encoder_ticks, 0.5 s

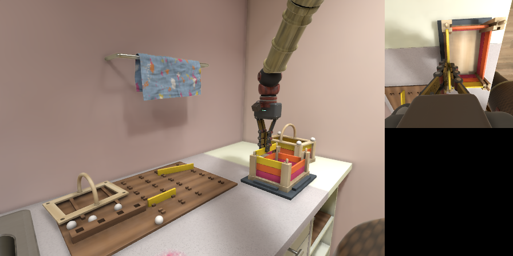R joints 37 28 27 74 0 50 48, 562 -397 125, 0 0 -100, -100 -9 0, 5. Torso joints 329. Base. Camera 115 313 351, 78 -60 -18, -61 -79 -1
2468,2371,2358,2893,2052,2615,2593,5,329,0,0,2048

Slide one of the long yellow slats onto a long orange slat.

2468,2382,2365,2891,2052,2601,2593,17,329,0,0,2048
